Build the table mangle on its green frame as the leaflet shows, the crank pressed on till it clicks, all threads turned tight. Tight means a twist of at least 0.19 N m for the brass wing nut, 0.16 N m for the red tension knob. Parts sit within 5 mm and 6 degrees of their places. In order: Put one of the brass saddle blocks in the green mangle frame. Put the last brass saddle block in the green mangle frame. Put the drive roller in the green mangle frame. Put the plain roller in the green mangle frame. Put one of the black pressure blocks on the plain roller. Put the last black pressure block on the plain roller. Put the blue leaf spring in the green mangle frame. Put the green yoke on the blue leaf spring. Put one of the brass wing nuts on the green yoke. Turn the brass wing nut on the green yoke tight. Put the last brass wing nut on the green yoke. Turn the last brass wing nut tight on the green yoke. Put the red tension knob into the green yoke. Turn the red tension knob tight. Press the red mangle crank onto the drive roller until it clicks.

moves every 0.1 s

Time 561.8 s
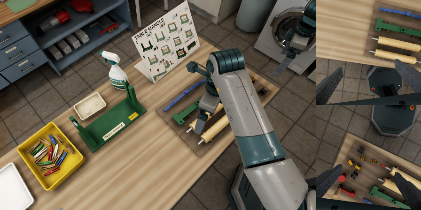C561 R628673395500600500450500413128e698620441 L538659327500600500549500587128e564606247

R501499499500500500483 L501499499
R501506503499503498500
R501517509497508496460
R501533518495515492500
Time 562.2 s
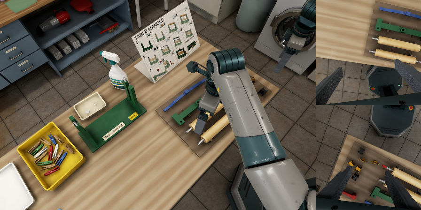C561 R628676397503600498446500416079e698621442 L538658327500600500549500587128e564606247

R502546526492521490468e500529512
R502555531490525488500e503534514
R502558532489527488486e505537514
R501559532488527489500e505538513
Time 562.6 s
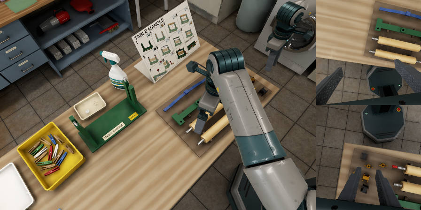C561 R628694407514598484425500433036e699631446 L538659327500600500549500587128e563606247

R500559532487527490500e506539512
R499558532486528491500e508539511
R498559532486528492500e509540510
R498558531485528493500e508537508
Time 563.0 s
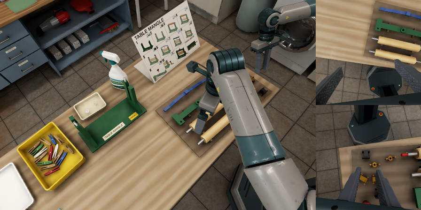C561 R628713417516592464408500460036e702644450 L538659327500600500549500587128e564606247

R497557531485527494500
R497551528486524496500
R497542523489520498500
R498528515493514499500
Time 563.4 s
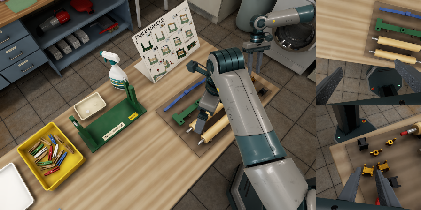C561 R627729426508584446401500485036e705655452 L538659328500600500549500587128e564606247

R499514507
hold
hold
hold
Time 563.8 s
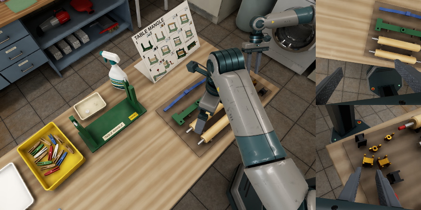C561 R627732428506583444401500489036e706658452 L538659327500600500549500587128e564606247

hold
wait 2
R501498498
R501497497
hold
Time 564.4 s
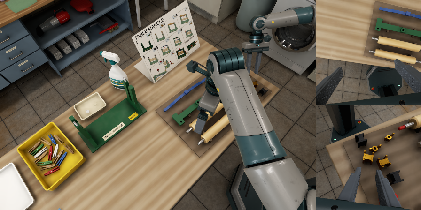C561 R627732428506583445401500489036e706658452 L538659327500600500549500587128e564606247

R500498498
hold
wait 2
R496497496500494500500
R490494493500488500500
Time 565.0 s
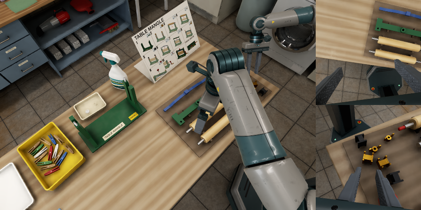C561 R627732427507583445401500488036e705658452 L538659327500600500549500587128e564606247

R481492489500480500500
R475492486500474500500
R472494484500470500500e434494485
R473497484500470500500
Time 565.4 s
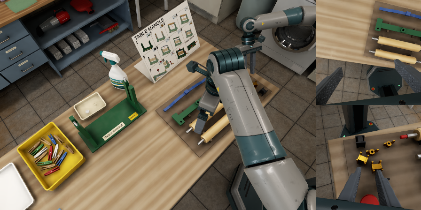C561 R620730424520583448407500463036e689657450 L538659327500600500549500587128e564606247

R481503486501476500500 L501499498
R489507488501483500500
R496507492
R500504495500496500500
